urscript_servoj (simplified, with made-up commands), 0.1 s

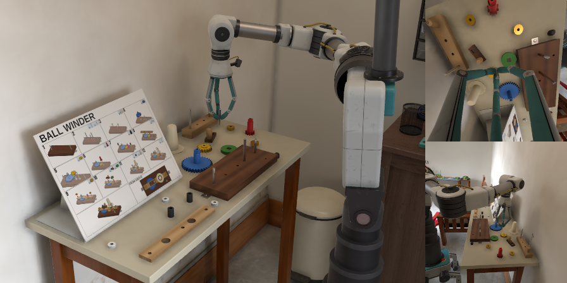R joints 75 75 -63 97 -95 99 85, 491 -419 119, 1 -1 -100, -44 90 -1, 4, tips 0 -7 199, 8 5 200, -7 5 200. Torso joints 302. Base. Camera 63 1324 869, 23 -88 -43, -97 -25 1
servoj([1.3159, 1.3039, -1.1038, 1.6909, -1.6571, 1.7240, 1.4760])
rq_move(250)
set_thumb([0.000, -0.007, 0.199])
set_index([0.008, 0.005, 0.200])
set_middle([-0.007, 0.005, 0.200])
set_torso([0.302])
set_base([0.000, 0.000, 0.0000])

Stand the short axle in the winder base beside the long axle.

servoj([1.2952, 1.2976, -1.0940, 1.9121, -1.6171, 1.7348, 1.7056])
rq_move(255)
set_thumb([0.000, -0.001, 0.197])
set_index([0.000, 0.000, 0.196])
set_middle([0.000, 0.001, 0.197])
set_base([0.000, 0.000, -0.0002])
